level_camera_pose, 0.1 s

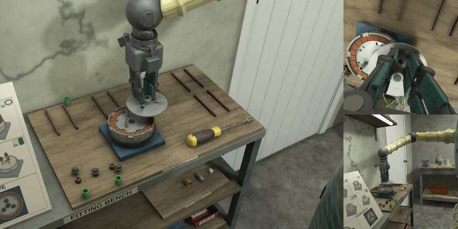R -36 611 800, 0 100 1, 85 -1 52, 21. Base. Camera 747, 4 65 76, 100 -6 0
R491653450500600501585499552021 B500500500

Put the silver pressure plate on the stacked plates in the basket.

R488653448500600501585499552013
